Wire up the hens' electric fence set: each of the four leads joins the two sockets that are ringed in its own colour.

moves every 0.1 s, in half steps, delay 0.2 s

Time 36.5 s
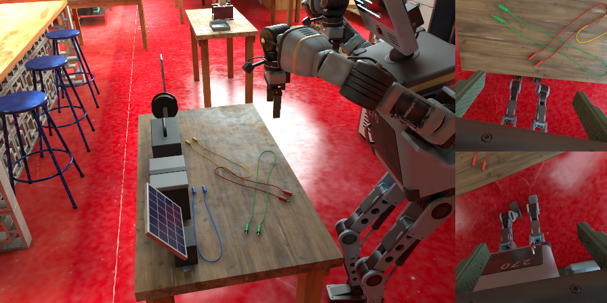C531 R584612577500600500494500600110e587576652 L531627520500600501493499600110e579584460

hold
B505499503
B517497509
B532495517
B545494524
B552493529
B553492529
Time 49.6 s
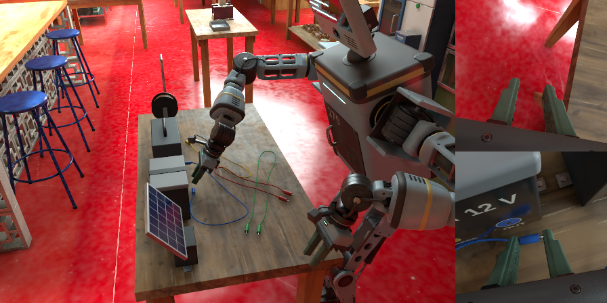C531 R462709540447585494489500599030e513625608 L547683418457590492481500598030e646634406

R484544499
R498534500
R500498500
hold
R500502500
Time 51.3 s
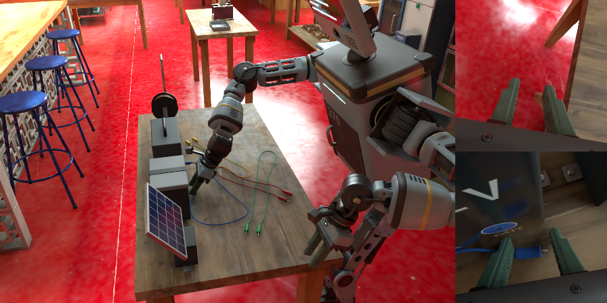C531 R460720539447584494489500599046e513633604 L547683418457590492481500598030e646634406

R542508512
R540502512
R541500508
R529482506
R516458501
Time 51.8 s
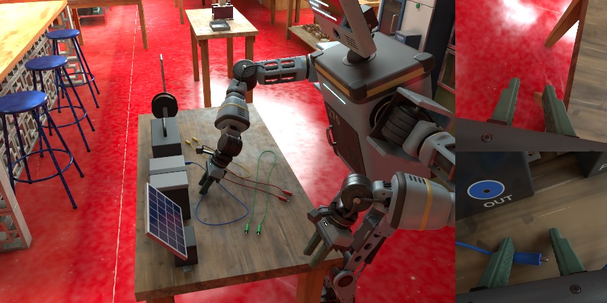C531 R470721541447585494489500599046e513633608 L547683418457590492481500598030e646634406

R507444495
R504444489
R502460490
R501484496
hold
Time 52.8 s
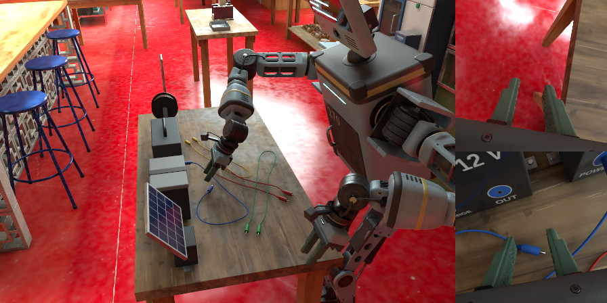C531 R474708545448585494489500599032e513623613 L544684422456590495487500599030e644633405

R529474602 L444522599500538502500
R530476604501502496500 L444522599502538502500
R531476602499502496500 L442520599501538504500e391466503
R531476602501502496500e554500609 L442520599501536504500e385468512
R531476602501502496500 L444520599502536502500
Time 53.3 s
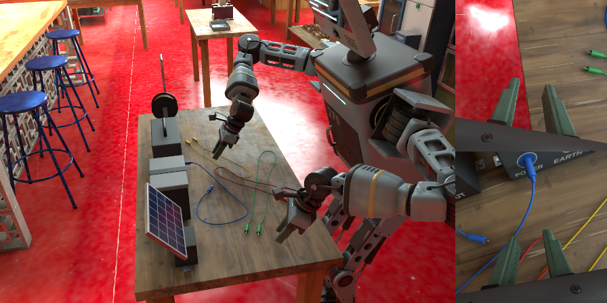C531 R482701571450586495491500600030e519616639 L529690448455589510520499598030e620625402

R529474602e575512607 L444522599502538502500
R529476602501502496500e585520605 L444522599502538502500
R529476602e592518592 L444520599502538502500
R529474602501502496500e601522585 L444518599502536502500
R531476602e613534579 L444520597502536502500
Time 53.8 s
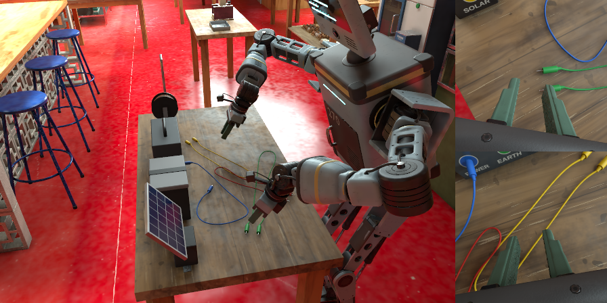C531 R490694600453588496492500600030e537618668 L514696475459588526553500585030e589620408

R530476604499502496500e617538566 L446524597502536502500
R528472604 L444516599504538503500
R529476600500502498500 L446520597504538503500
R526478593501502496500 L446520595502536502500
R522482576 L446520595502536502500e435538581
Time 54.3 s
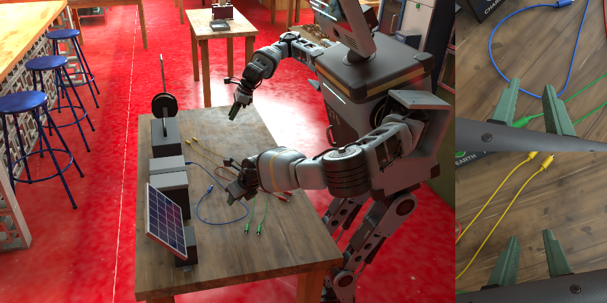C531 R498687628455589497494500600030e568626688 L498702501469586540579499562030e563621425

R515486556500502498500 L444520597504536501500e442546586
R508494530 L445520593504536501500e449554592
R502498511 L450520590502534502500e457554595
L459516573502528502500e469544586
L469512553502520502500e480530569
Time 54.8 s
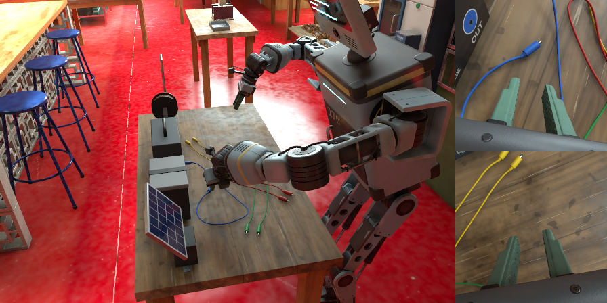C531 R502683643457590498495500600030e587633692 L483707527484585550595499532030e547633448

L483504525502510502500
L496502507
L498500498500500500500
hold
hold
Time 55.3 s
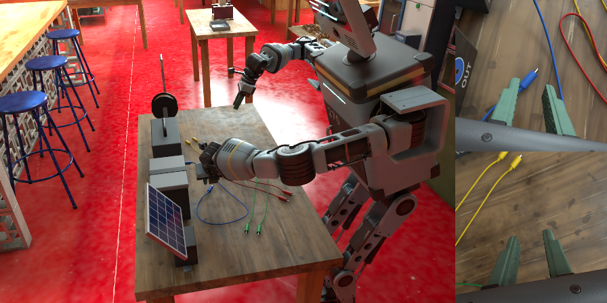C531 R502683643457590498495500600030e587632692 L478709537489585552598500520030e542640463

L498518510500500500504
L494536519
L495542524
L495538515
L496534509
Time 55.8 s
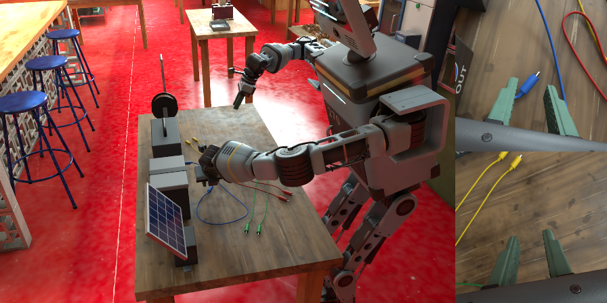C531 R502683643457590498495500600030e587632692 L477714539490585552598499520034e541643466

L499528506500500502466
L500518502
hold
hold
hold
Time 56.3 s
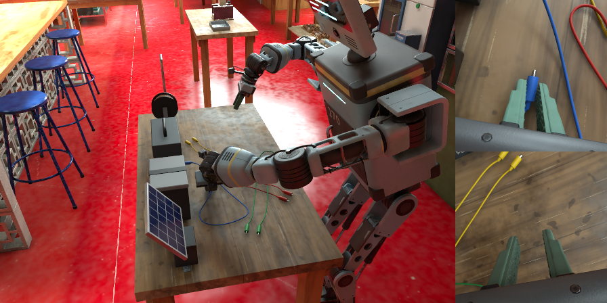C531 R502683643457590498495500600030e587632692 L477721541489584552598500520013e542649471

L500472498
L502440498498494500500e493452476
L506416499498478500500e493424462
L514418501500462500500e496408458
L516442499500454500500e499406473
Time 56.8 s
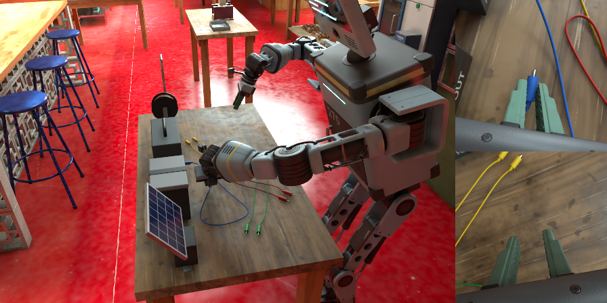C531 R502683643457590498495500600030e587632692 L477713541487585551597501524013e541644468

L517470497500452498500e499416494
L515484497500454498500
L511490496500452500500
L505488497500450500500e499464514
L499486496500448500500e499494506
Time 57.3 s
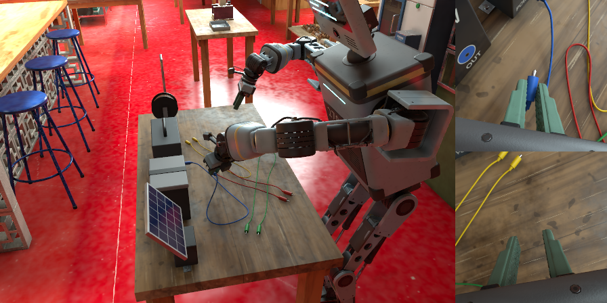C531 R502683643457590498495500600030e587633692 L481701541467585542579500561013e541621463

L489486492500440500500
L480482490502434500500
L474484489502430500500
L470484488500430500500e492498549
Re500506500 L464486487500434500500e493498556
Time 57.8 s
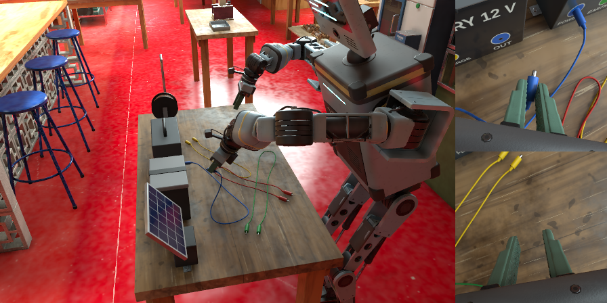C531 R502683643457590498495500600030e587633692 L479697539451585519536500593013e540616468

L464486487500440500500e493502554
L472492488500452500500e495508544
L481490492500470502500
L491494496500486502500
L498502498500496500500
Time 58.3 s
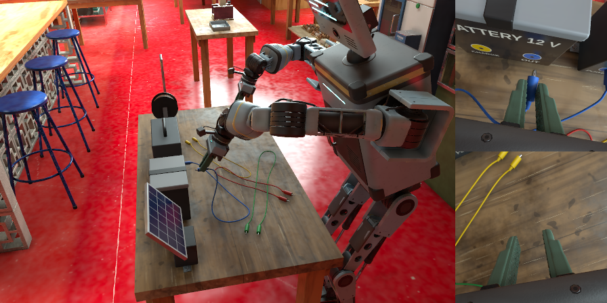C531 R502683643457590498495500600030e587634692 L470694536448585491484500599013e538617481

hold
hold
hold
L496524501
L490552500500500502500
L487566502
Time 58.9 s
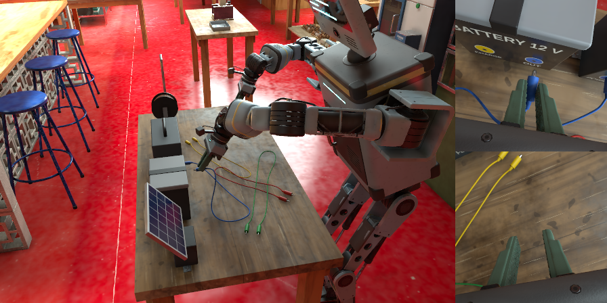C531 R502683643457590498495500600030e587633692 L469694535448585490481500598013e538617483

L484562501499502504500e498540518
L480548498
R500500500 L478532498
L478514496
L482506496
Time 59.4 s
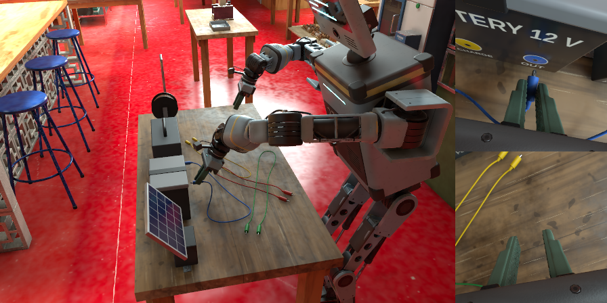C531 R502683643457590498495500600030e587634692 L465709535446584489481500598013e537627487

L484500497
L484500497
L482498498502500502500
L476498495
L471498494499502506500
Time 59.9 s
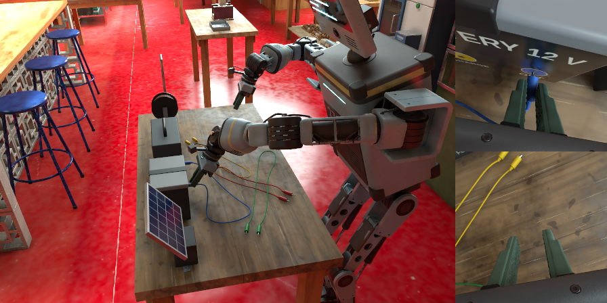C531 R502683643457590498495500600030e587634692 L461710534447584489481500598013e537631489

L467498491
L473498493
L473498493
L473498493500500508500
hold
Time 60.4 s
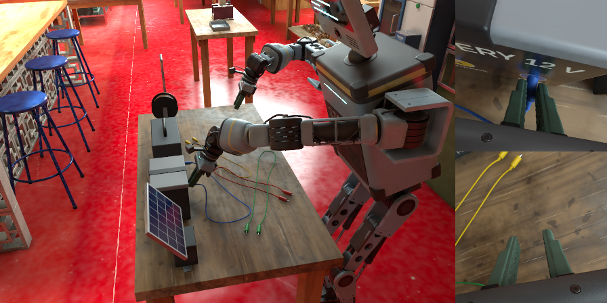C531 R503683643457590498495500600030e587634692 L459710534447584489482501598013e538633490

hold
L484498497501500504500
L494500499
L500500502500498502500
L504500503500498500500
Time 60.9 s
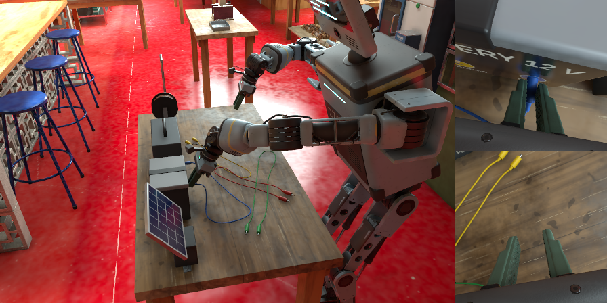C531 R502683643457590498496500600030e587634692 L459710534447584490482500598013e538633490

hold
L504500503
hold
hold
L504500503500500498517
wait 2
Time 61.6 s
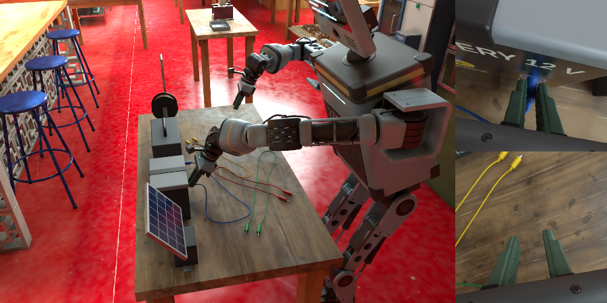C531 R502683643457590498496500600030e587634692 L459710534446583489481500598013e538632489

hold
L510484500e499478494
L528460503e498452481
L547436509e500434471
L565430513500500500500e502430468
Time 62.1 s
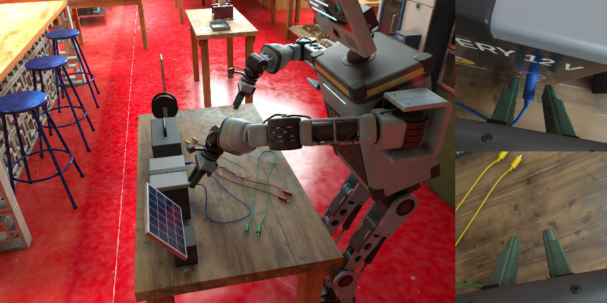C531 R502683643457590498495500600030e587634692 L460709534447584489481500598030e537631489

L575426515e508426469
L581434514e509436475
L575446515e510448482
L561464512e508462489
L539476508
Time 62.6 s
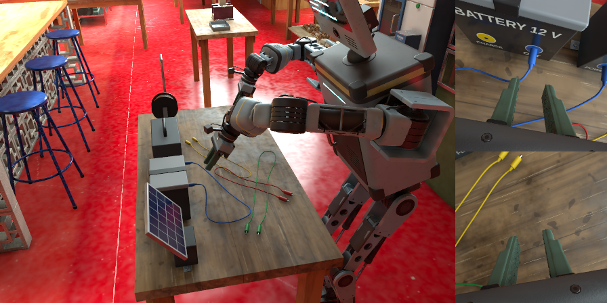C531 R502683643457590498495500600030e587633692 L478691538446584490481500598030e539612481

L516490503
hold
hold
hold
B500499500
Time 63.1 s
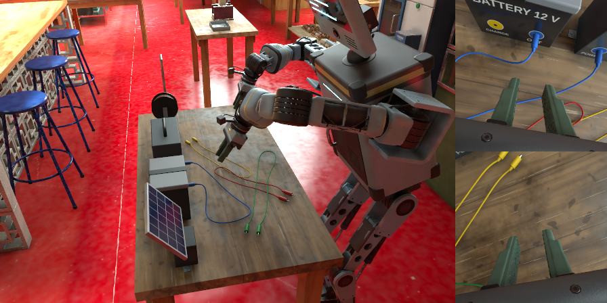C531 R502683643457590498495500600030e587634692 L487685539446584490481500598030e540607480

B501496500
L500500500 B503492500
B504488500
B505484500
B506480500
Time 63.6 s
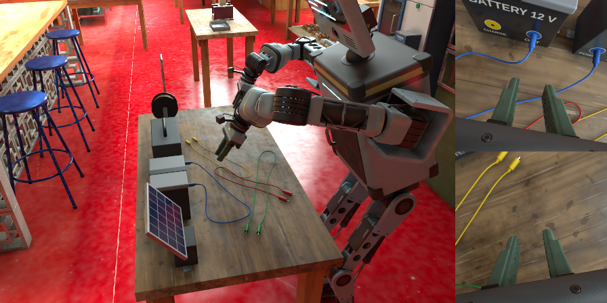C531 R501683645457590498496500600030e586634693 L486685541447584490481500598030e539607481

B507476500
B508473500
B509470500
B510468500
B511466500
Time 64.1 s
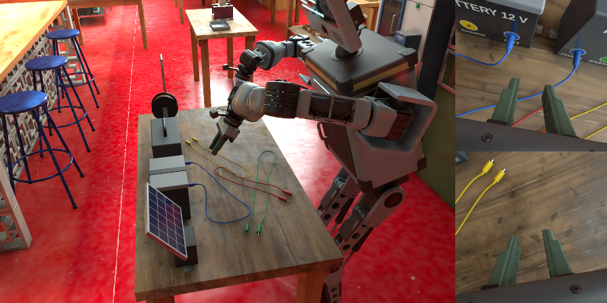C531 R495683657457590498496500600030e581634704 L479685553447584490481500598030e533607492

B511464501
B511463501
B512462500
B512462500
B512462500
